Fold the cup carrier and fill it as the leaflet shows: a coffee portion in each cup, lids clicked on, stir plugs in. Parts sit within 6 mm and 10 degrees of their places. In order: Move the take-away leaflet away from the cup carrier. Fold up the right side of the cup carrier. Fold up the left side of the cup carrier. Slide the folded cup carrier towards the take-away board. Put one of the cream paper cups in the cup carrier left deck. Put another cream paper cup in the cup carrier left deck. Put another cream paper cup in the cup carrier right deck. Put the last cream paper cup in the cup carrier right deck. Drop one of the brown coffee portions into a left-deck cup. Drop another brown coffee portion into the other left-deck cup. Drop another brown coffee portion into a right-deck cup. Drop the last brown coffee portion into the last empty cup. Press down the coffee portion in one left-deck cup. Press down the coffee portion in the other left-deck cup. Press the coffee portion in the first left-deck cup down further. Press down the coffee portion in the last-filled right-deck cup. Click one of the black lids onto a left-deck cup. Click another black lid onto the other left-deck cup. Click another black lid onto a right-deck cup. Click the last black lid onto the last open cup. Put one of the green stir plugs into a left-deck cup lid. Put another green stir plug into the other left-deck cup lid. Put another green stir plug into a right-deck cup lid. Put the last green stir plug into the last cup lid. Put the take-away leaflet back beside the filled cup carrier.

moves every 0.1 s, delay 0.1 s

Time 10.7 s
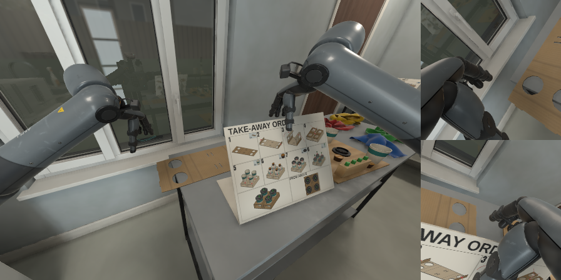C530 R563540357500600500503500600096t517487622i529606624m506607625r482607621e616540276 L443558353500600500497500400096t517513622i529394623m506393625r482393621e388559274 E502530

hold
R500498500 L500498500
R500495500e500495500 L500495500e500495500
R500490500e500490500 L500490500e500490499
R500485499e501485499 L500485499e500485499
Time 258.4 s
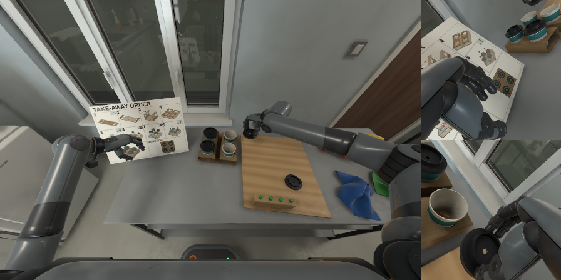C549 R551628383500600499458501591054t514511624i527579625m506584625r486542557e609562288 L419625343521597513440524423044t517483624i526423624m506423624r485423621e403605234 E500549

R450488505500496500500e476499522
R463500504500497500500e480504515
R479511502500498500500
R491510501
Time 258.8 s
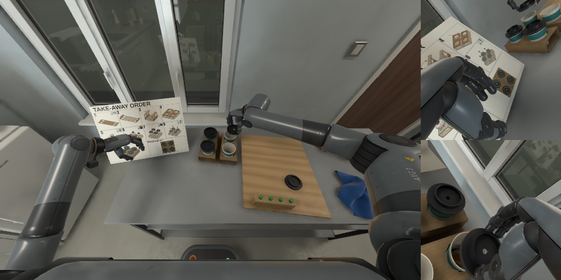C549 R534625385500600499454501589054t514511624i527579625m506584625r486542557e602563295 L419626343521597513440524423044t517483624i526423624m506423624r485423621e403605234 E500549

hold
hold
hold
R500506499502500500500
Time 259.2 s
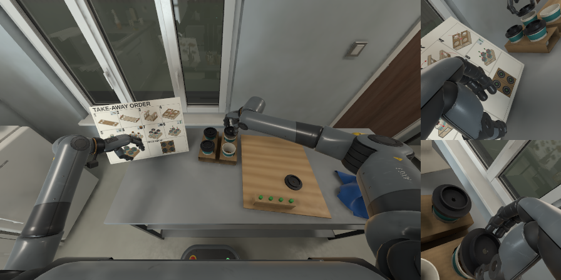C549 R531628385500600499453501588054t514511624i527579625m506584625r486542557e599565295 L419626343521597513440524423044t517483624i526423624m506423624r485423621e403605234 E500549

R500513498502500499500
R500515498501500499500
R500511499501500500500
R500509500
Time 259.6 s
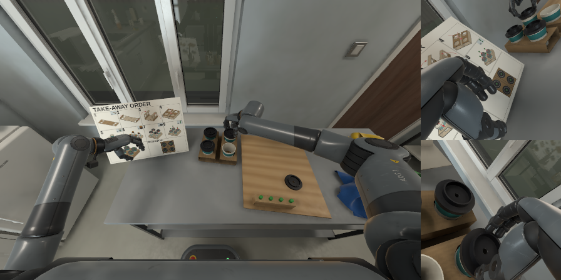C549 R531632385501600501453499588054t514511624i527579625m506584625r486542557e599567295 L419626343521597513440524423044t517483624i526423624m506423624r485423621e403605234 E500549

R500509500
R500508499
R501511499
R501512499
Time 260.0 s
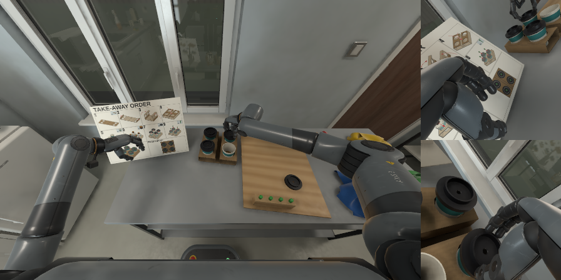C549 R531635386501600503453498588054t513511624i526579625m506583625r486542557e599569295 L419626343521597514440524423044t517483624i526423624m506423624r485423621e403605235 E500549

R501510499
R501505499
R501499500
R500499501
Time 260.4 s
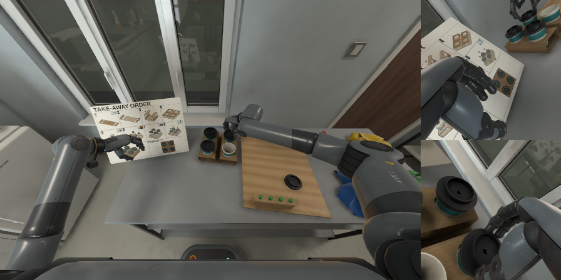C549 R531634386501600502453498588054t513511623i526579625m506583625r486542557e599569295 L419626343521597514440524423044t517483624i526423624m506423624r485423621e403605234 E500549

R498500501
hold
hold
hold
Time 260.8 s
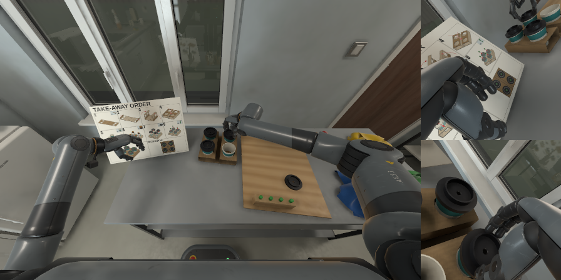C549 R531634386501600502453499588054t513511623i526579625m506583625r486542557e598569295 L419626343521597514440524423044t517483624i526423624m506423624r485423621e403605234 E500549

R501496500
R502493498
R502497498
R501505499
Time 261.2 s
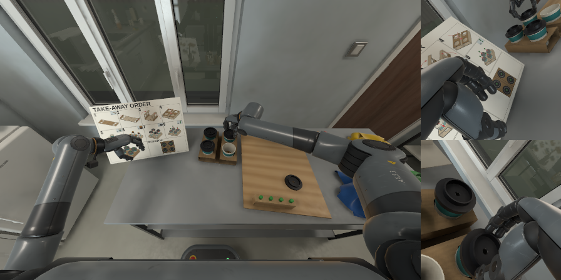C549 R531633385501600502453499588054t513511623i526579625m506583625r486542557e599568294 L419626343521597513440524423044t517483624i526423624m506423624r485423621e403605234 E500549

R501509500
R501512500
R501516499
R502518498
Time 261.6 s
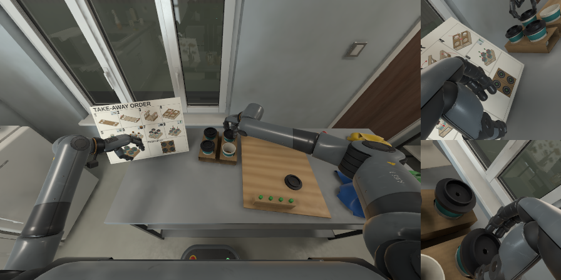C549 R531634386500600503453497588054t513511623i526579625m506583625r486542557e599569295 L419626343521597514440524423044t517483624i526423624m506423624r485423621e403605235 E500549

R502515499
R502513499
R502507499
R502500500
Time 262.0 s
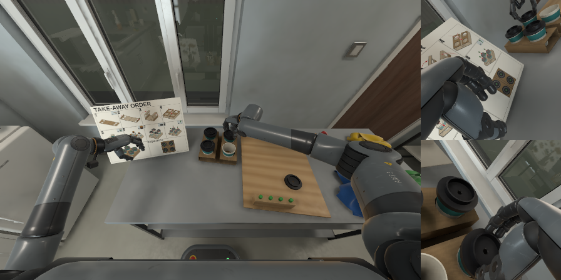C549 R531635386501600503453498588054t513511623i526579625m506584625r486543557e598570295 L419626343521597514440524423044t517483624i526423624m506423624r485423621e403606235 E500549

R501498501
R499498501
hold
R499499500
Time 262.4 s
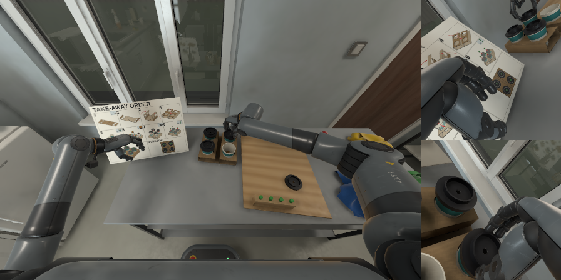C549 R531634385501600502453499588054t513511623i526579625m506583625r486543557e598569294 L419626343521597513440524423044t517483624i526423624m506423624r485423621e403605234 E500549

hold
hold
hold
hold
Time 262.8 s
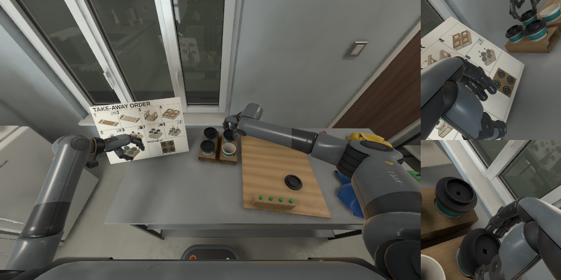C549 R531634386501600502453499588054t513511623i526579625m506583625r486543557e598569294 L419626343521597513440524423044t517483624i526423624m506423624r485423621e403605234 E500549

R500499500
Rt505523497i499490499m500489498r500500501
R500499500t504511499i500498499m500495499r500499505
Rt503500500i500504500m500501500r500498507
Rt502498500i501506500m500502500r500499505
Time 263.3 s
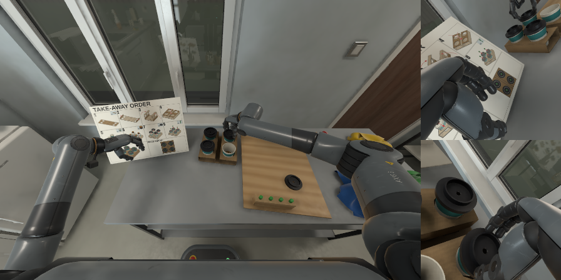C549 R531634386501600502453499588054t515511623i527580625m506584625r487542560e598569294 L419626343521597513440524423044t517483624i526423624m506423624r485423621e403605234 E500549

R500497500t501497500r500499505
R502486498t501497500e505490501
R506476494t500499500
R520481483500502500500r500500501
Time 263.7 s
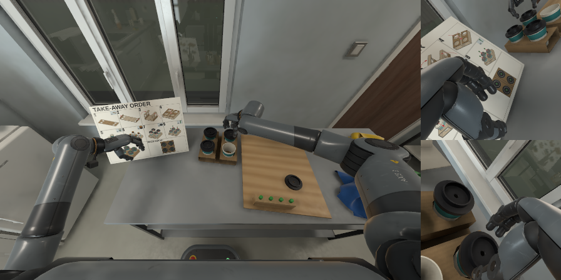C549 R531630385501600502453499588060t517508623i527585625m506585625r487540566e600567294 L419626343521597513440524423044t517483624i526423624m506423624r485423621e403605234 E500549

R533492472499503500500
R540503466499503500500
R541508465499503501500
R540510465499503500500
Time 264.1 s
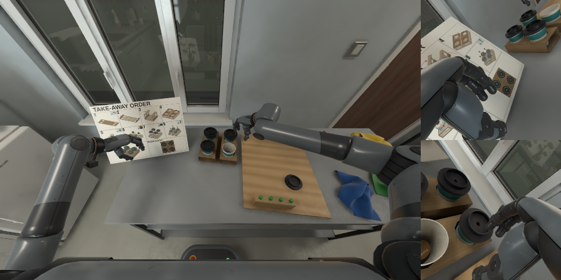C549 R546627373501600502457499590060t517508623i527585625m506585625r487540566e612563285 L419625343521597513440524423044t517483624i526423624m506423624r485423621e403605234 E500549

R539510466499503500500
R540510466499504500500e523482464
R540510465499504500500
R540510465499503500500
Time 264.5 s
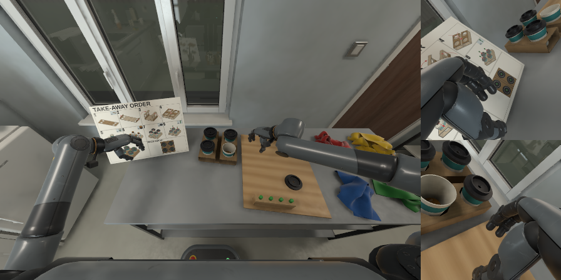C549 R564631358501600501462499592060t517508623i527585625m506585625r487540566e624557268 L419626343522597513440524423044t517483624i526423624m506423624r485423621e403605234 E500549

R540510466499503500500
R540510466499503501500
R540510466499503501500
R540510466499504500500
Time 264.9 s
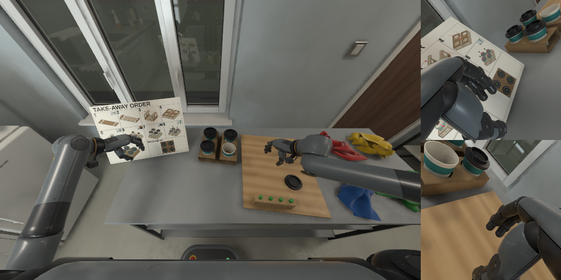C549 R581636343500600501466499594060t517508623i527585625m506585625r487540566e630547253 L419626343521597513440524423044t517483624i526423624m506423624r485423621e403605234 E500549

R539510467499504500500
R536509470500503500500
R532508474500502500500
R525511477499502500500
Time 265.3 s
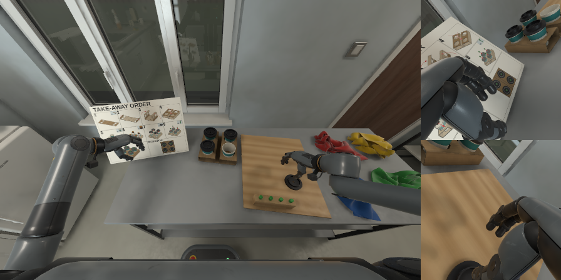C549 R599640328500600501471499596060t517508623i527585625m506585625r487540566e631535240 L419626343521597513440524423044t517483624i526423624m506423624r485423621e403605234 E500549

R517518484
R510519491
R504511496
hold
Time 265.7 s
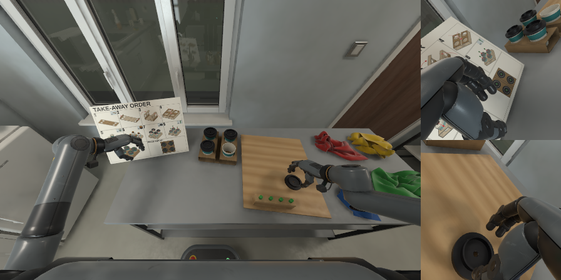C549 R604646323500600500472500596060t517508623i527585625m506585625r487540566e631538238 L419626343521597513440524423044t517483624i526423624m506423624r485423621e403605234 E500549

hold
hold
R498505499
R497511498500501501500
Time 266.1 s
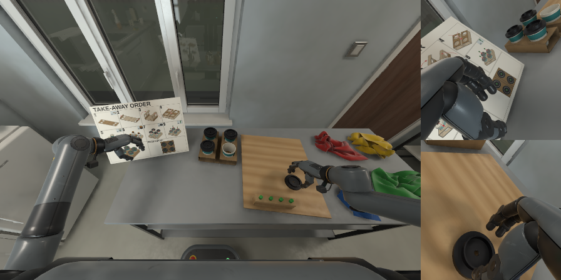C549 R604647323500600500472500596060t517508623i527585625m506585625r487540566e632540237 L419626343521597513440524423044t517483624i526423624m506423624r485423621e403605234 E500549

R498513499
R499512500500500500500
R500507500
hold
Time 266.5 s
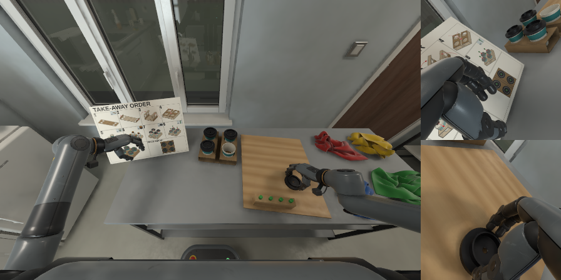C549 R603652323499600500473500596060t517508623i527585625m506585624r487540566e632544237 L419626343521597513440524423044t517483624i526423624m506423624r485423621e403605234 E500549

Ri500499500
hold
Rt500503500i500497500m500497500
Rt500506500i500495500m500495500
hold
Rt500501500i500495500m500495500
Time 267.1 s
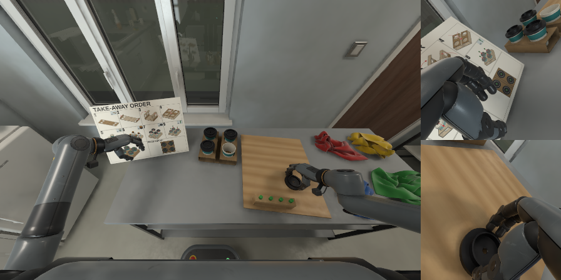C549 R604652323500600500473500596058t517509623i527584625m506584624r487540566e632545237 L419626343521597513440524423044t517483624i526423624m506423624r485423621e403605234 E500549

Ri500495500m500495500
Ri500495500m500500501
Ri500499500m500499500
Rt501515499i500495499m500494499r500500499
Rt502527496i499489498m500488497r500500497
Rt503536493i499485497m500484496
Rr500500497
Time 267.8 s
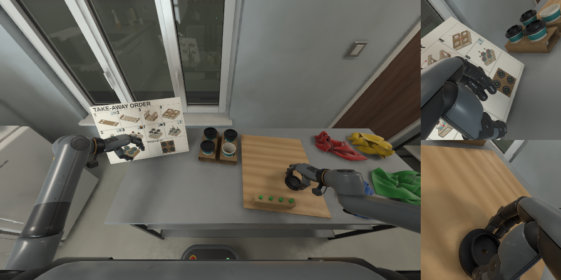C549 R604652323500600500473499596055t516509623i526579624m506582625r487540565e632545237 L419626343521597514440524423044t517483624i526423624m506423624r485423621e403605234 E500549

Rr500500497
Ri499485498r500500497
Rt504535493r500500497
hold
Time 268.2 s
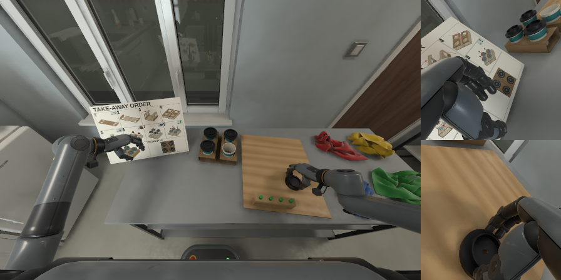C549 R604652323500600500473500596054t515510624i526579624m506582625r487540561e632545237 L419626343521597514440524423044t517483624i526423624m506423624r485423621e403605234 E500549

R500499499t504532494i499487498m500485497r500501497
R498488500t504531495m500486497
R493475504500499500500t504529495i499488498
R480473511500498500500m500486497r500501499
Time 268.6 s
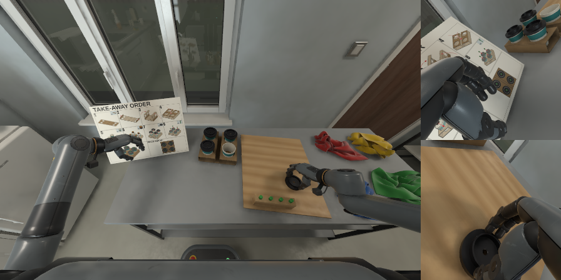C549 R603650323500600500473500596054t515510624i526579625m506583625r487541558e632542237 L419626343521597513440524423044t517483624i526423624m506423624r485423621e403605234 E500549

R468478516500497500500t504528496
R460483520500496500500t504527496i499489498m500487497r500501499
R456487522499495499500
R454488523499494499500
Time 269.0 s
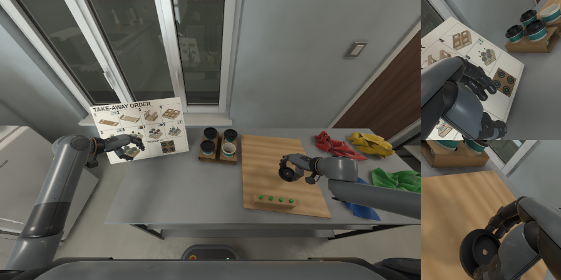C549 R591640329499600500469499595054t515510624i526579625m506583625r487542557e631538242 L419626343521597514440524423044t517483624i526423624m506423624r485423621e403605234 E500549

R454487523500495500500
R453487523500495500500t504529495i499488498m500486497
R453487524500495500500
R454487524501495500500
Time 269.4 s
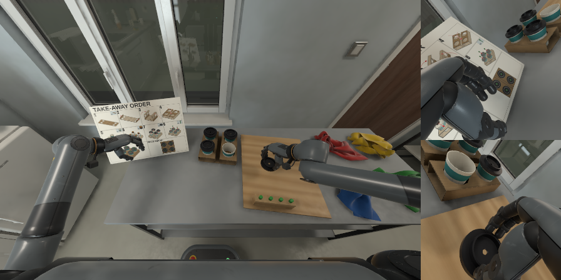C549 R567634341500600499460501592054t515510624i526579625m506583625r486542556e629550257 L419626343521597513440524423044t517483624i526423624m506423624r485423621e403605234 E500549

R455487524501495500500
R455487523500495500500
R454487524500495500500
R453487524501495500500
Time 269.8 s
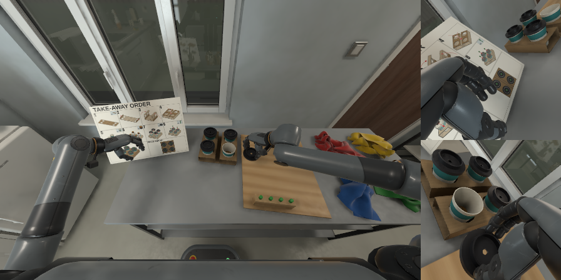C549 R547628351500600499453501588054t515510624i526579625m506583625r486542556e622560272 L419626343521597513440524423044t517483624i526423624m506423624r485423621e403605234 E500549

R455488523501495500500
R465497518500497500500e477510528
R478509511500498500500e484509517
R490511504e492507507
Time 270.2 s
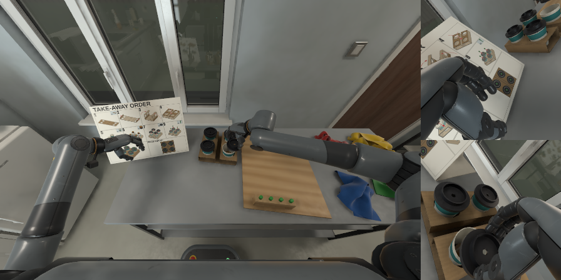C549 R531625359501600499448501585054t515510624i526579625m506583625r486542556e614564282 L419626343521597513440524423044t517483624i526423624m506423624r485423621e403605234 E500549

R498505501
hold
hold
R498508500502500500500
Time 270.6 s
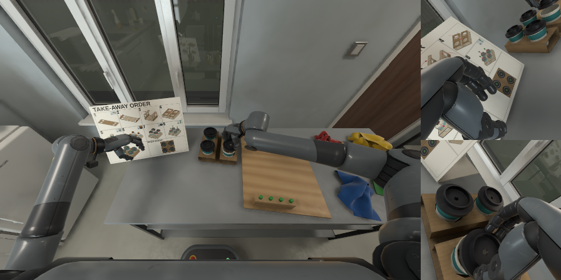C549 R528628361500600499447501585054t515510624i526579625m506583625r486542556e611565285 L419625343521597513440524423044t517483624i526423624m506423624r485423621e403605234 E500549

R495515501
R497516500501500500500
R499512500
R500510500
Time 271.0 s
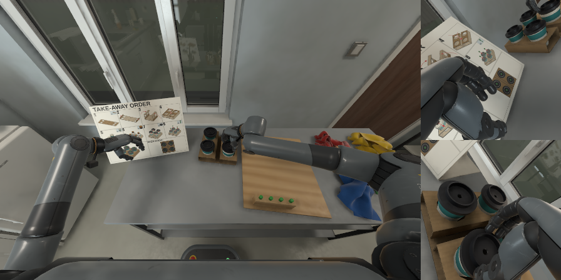C549 R527632361501600501447499585054t515510624i526579625m506583625r486542556e610569284 L419625343521597513440524423044t517483624i526423624m506423624r485423621e403605234 E500549

R500509500
R500512499
R501515499
R501515499499500500500
